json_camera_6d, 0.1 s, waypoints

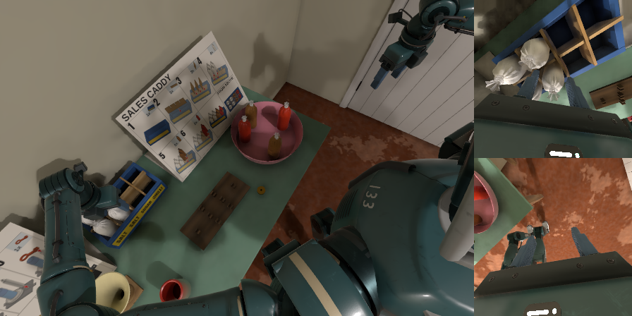R 436 -232 684, 5 44 90, 87 -46 18, 70. L -355 150 678, 6 44 90, 98 -21 4, 53. Base. Camera 762, -5 -44 -89
{"right": {"position": [0.436, -0.232, 0.684], "rotation": [-0.492, -0.772, 0.403, 0.869, -0.460, 0.182], "gripper": 0.070}, "left": {"position": [-0.355, 0.150, 0.678], "rotation": [-0.211, -0.874, 0.437, 0.976, -0.214, 0.043], "gripper": 0.053}, "base": [0.000, 0.000, 0.000]}

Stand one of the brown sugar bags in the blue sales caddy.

{"right": {"position": [0.437, -0.233, 0.684], "rotation": [-0.492, -0.772, 0.403, 0.869, -0.459, 0.182], "gripper": 0.070}, "left": {"position": [-0.348, 0.111, 0.626], "rotation": [-0.202, -0.875, 0.440, 0.978, -0.203, 0.045], "gripper": 0.055}, "base": [0.000, 0.000, 0.000]}
